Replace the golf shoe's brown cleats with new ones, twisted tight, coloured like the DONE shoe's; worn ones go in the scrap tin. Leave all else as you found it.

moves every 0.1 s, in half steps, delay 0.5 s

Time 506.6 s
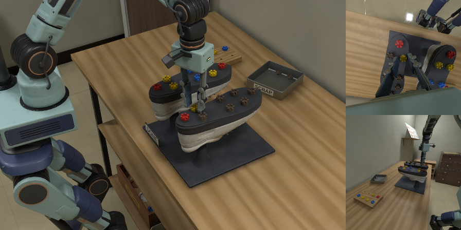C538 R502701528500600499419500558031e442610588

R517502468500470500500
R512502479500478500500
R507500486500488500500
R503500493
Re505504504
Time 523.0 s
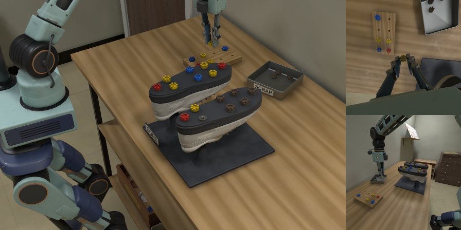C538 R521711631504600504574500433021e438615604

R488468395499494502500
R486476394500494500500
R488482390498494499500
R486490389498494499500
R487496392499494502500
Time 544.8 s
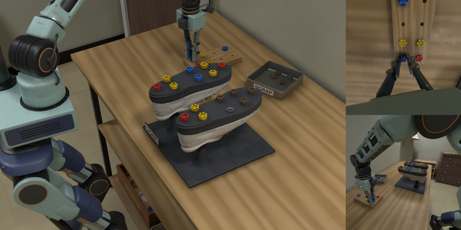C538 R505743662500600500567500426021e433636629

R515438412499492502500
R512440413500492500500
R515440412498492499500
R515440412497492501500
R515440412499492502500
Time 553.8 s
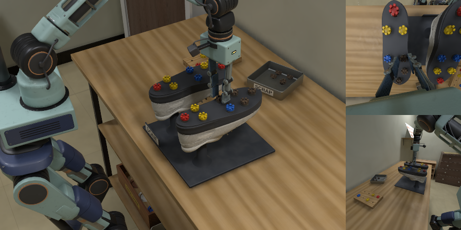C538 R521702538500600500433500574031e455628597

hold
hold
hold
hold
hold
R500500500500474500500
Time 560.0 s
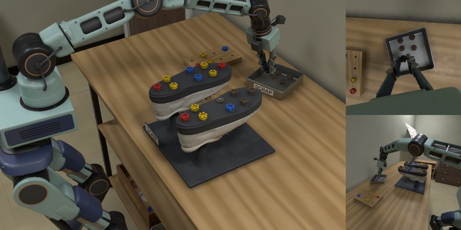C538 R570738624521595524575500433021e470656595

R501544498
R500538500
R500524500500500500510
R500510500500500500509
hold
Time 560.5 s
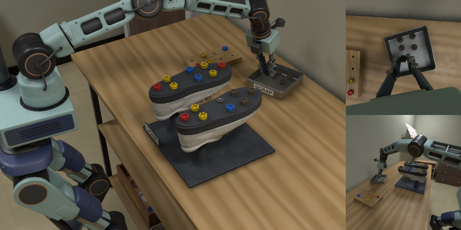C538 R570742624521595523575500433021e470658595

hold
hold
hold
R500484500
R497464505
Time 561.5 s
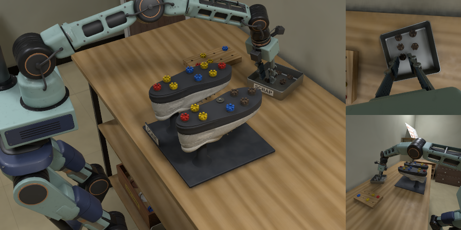C538 R570747624520595523575500434031e471661595

R444498591496504503500
R444498591496504503500
R446500592496504505500e469516552
R447500592496506505500
R446504592497504505500
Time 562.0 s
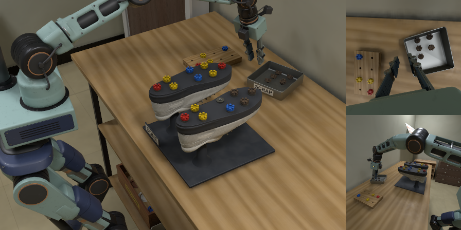C538 R560737641519596520573500431031e464652604

R452506579498504504500
R461512563
R476516542499502502500
R488520521
R497514505
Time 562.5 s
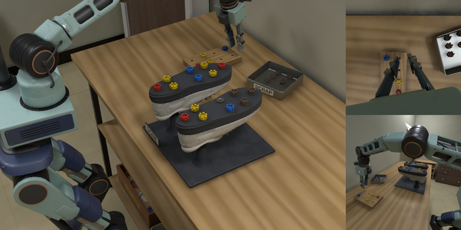C538 R545736667517597516569499428031e455653618

R499504502
hold
hold
hold
hold
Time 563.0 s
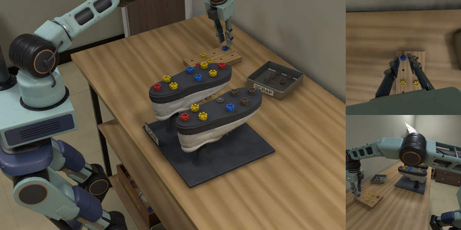C538 R537740679516598514568500427031e452659624

hold
R500508500
R499516502
R499522502
R500522500500502500500
R500518500
R500510500
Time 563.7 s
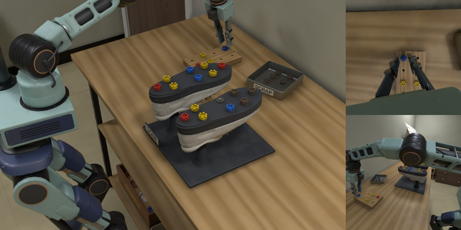C538 R537740679516598514568500427031e452659624

R500504500
R500500500500500500469
R500500500
hold
hold
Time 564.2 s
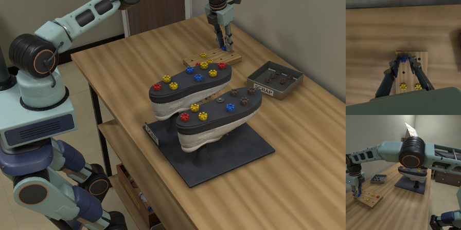C538 R537745679515598514567500426031e452662624

hold
hold
hold
hold
R499484497
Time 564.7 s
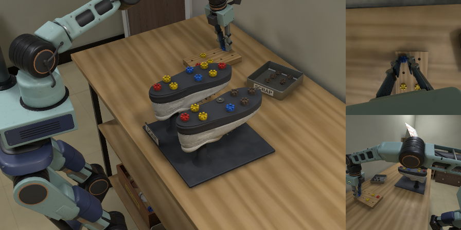C538 R537746679515598514567500426022e452662624

R499464488500498500500
R495442464500494500500
R492432438499492502500
R489430420499490502500e472406480
R489438411497490501500e471412473
R488444408498490499500e475418468
R489446402499490502500e479426461
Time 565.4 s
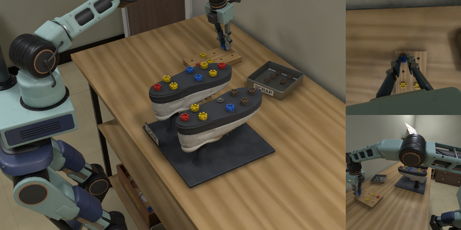C538 R537742678516598514568500427021e451659624

R489448402499492502500
R490448404497492501500
R489446406497490501500
R490446404499490502500
R491448403499490502500
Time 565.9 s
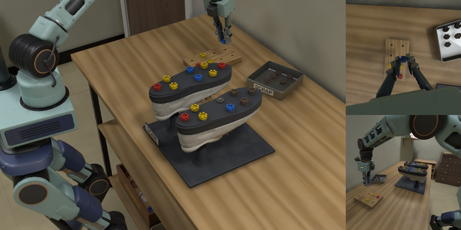C538 R535725657515598516574500433021e444634618

R488448404500490500500
R487450405500490500500
R489452402497490501500e487470458
R490460400497492501500e489478462
R489464397499492502500e492478456
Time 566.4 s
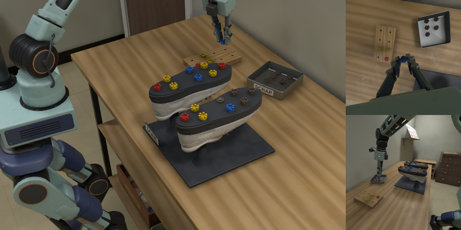C538 R532710631513598517580500439021e439617605

R488470395500490500500e495480454
R491476394500490500500e498484457
R489486393499490502500e502490459
R488490390499490502500e505492461
R487498392500490500500e507496461
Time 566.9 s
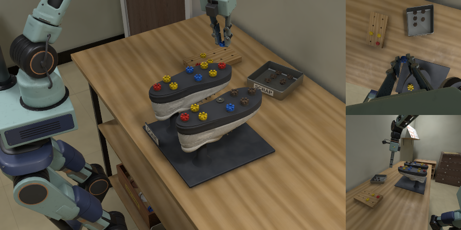C538 R529697604512598518585500447021e435607592

R489502393498492499500
R488506390498492499500
R489506393500490500500
R490508404500492500500
R490510418497494501500
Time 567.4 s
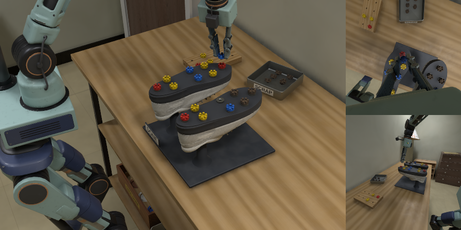C538 R525691575509598519589500455021e435603580

R495510445497494501500
R498512468
hold
R499502497
hold
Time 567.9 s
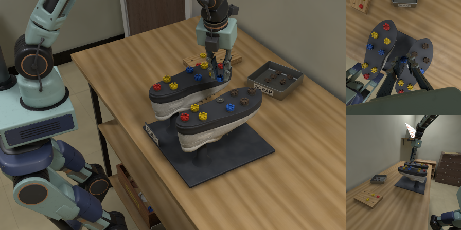C538 R522693546508598520593500463021e439603569

hold
hold
hold
hold
R502514501
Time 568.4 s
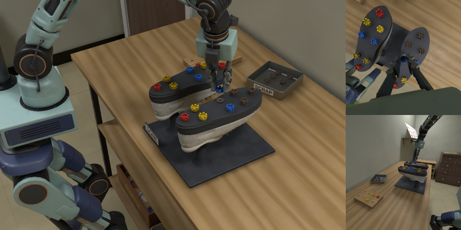C538 R521695538507598519594500465021e441605565

R502526501
R502528501
R502520501501500498500e506506505
R500514500
R500512500
R500510500
R500508500500502500500
R500506500498516499500
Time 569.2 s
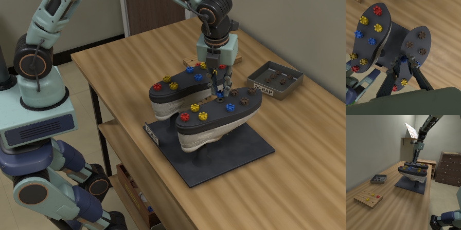C538 R521699538507598519594500465021e442606565

R500504500500530500500
R500504500500538500500
R500504500500540500500
R500504500500540500500
R500504500499538502500
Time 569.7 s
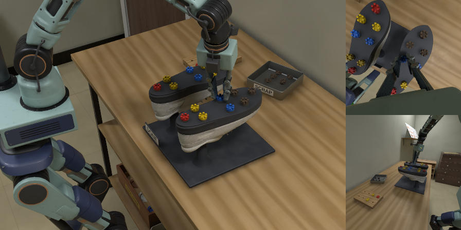C538 R521702538507598520594500465021e443607566

R500504500499538502500
R500504500497538501500e495498524
R500502500493534510500
R500502500486530520500
R500500500484528525500
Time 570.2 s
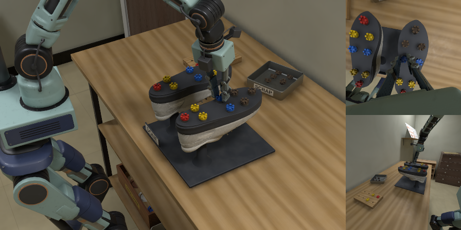C538 R521702538513598517578500437021e440604569

R498500499487530523500
R496500498493542514500
R496500498499554506500
R495500497501572503500e512516521
R495500497501586503500
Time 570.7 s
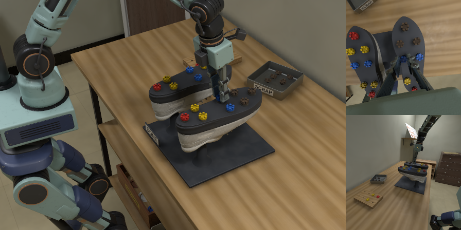C538 R521702538511599507553500415022e441606576

R494500499501594503500
R494500499501596503500
R496500500501596503500e515524525
R495500502501596503500
R495500502501596503500
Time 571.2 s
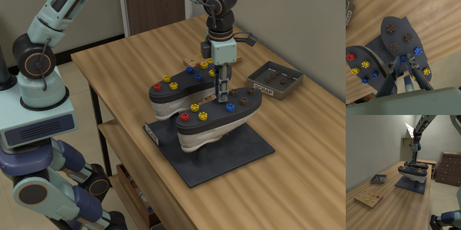C538 R522702538501600500512500401021e447612582

R496500503501596503500e516526523
R496500503501596503500
R496500503502596501500
R498500504502594501500e515528520
R498500504501590503500
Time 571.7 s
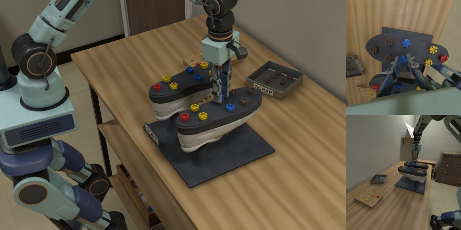C538 R522702538501600499431500428021e450617588

R500500504502576501500
R500500504502556501500
R501496503502530501500
R501494503
R501494503500504500500
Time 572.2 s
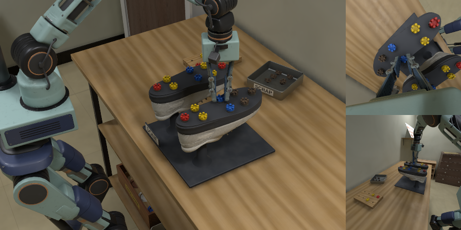C538 R521702538500600499400501508021e453623594

hold
hold
R501494503501502498510
R501494503501502498509
hold
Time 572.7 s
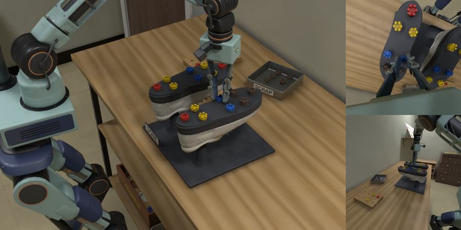C538 R521702538500600500412500547022e455626596

hold
hold
hold
hold
R502488501
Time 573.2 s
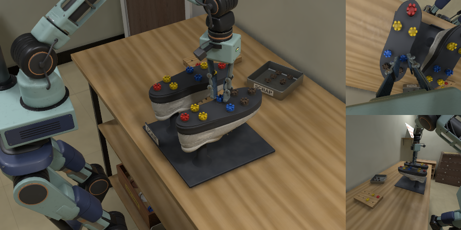C538 R521702538500600500412500548030e454626596

R505478503500498500500
R521480512500488500500
R538488522500478500500e515514492
R543496527499476502500
R537502524500480500500
R527502517501486498500
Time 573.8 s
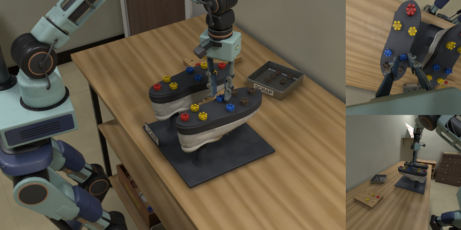C538 R521700539500600500413500548031e454626596

R516502508501492498500
R507502503500496500500
hold
hold
R500498500
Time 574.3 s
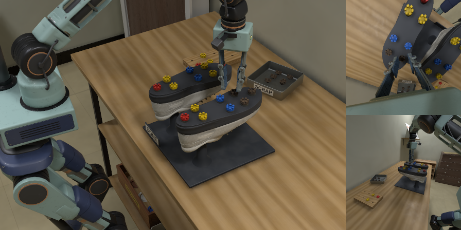C538 R530698544500600500405500532031e457628594

hold
hold
hold
R500512500
R500522500500498500500
R500522500
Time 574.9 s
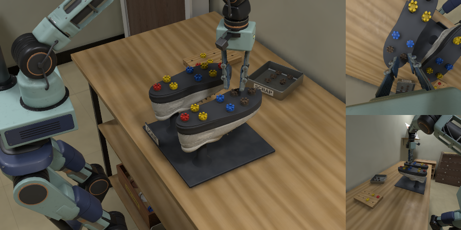C538 R532698545500600500405500530031e458629593

R500514500
R500508500
hold
hold
R500500500500500500469
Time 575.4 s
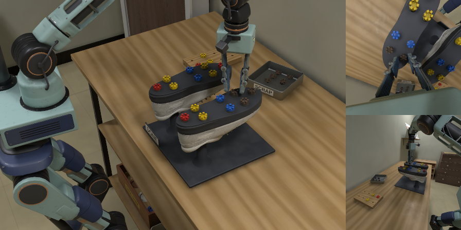C538 R532701545500600500404500529031e458630593

hold
hold
hold
hold
hold
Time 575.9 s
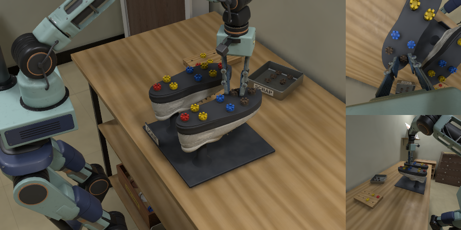C538 R532702545500600500404500529031e458630593

hold
hold
R500500500501474498500
R500500500501442498500
R500498500500416500500e494486488
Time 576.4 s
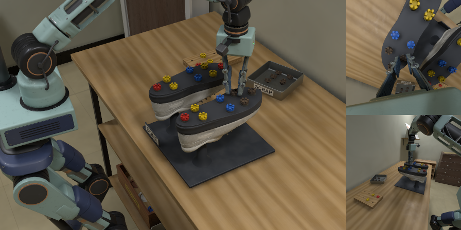C538 R532702545500600500404500529021e458630593

R500498500500398500500
R500498500500392500500
R500498500501390498500e493478481
R500498500500392500500
R500498500500392500500
R500498500500392500500
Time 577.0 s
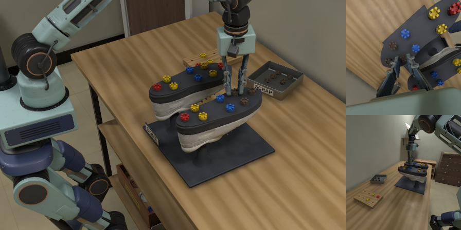C538 R532702545500600500402500483021e457628592

R500498500503390499500e491482478
R501498498503392499500
R500498500500390500500
R500498500499392497500
R500496500501392498500e492484479
